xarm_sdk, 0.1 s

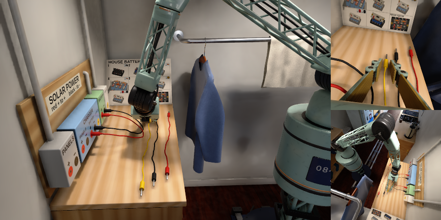R -12 -781 28, -72 -22 -65, -29 96 -1, 28. Base. Camera 935 -405 541, -87 -26 -41, -28 96 -2
arm.set_servo_cartesian([-12.2, -781.1, 28.0, -179.5, -49.1, -163.5])
arm.set_gripper_position(135)
base.move(0.0, 0.0, 0.0)

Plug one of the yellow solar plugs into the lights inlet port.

arm.set_servo_cartesian([-12.7, -782.0, 25.9, -179.2, -48.9, -163.5])
arm.set_gripper_position(7)
base.move(0.0, -0.1, 0.0)
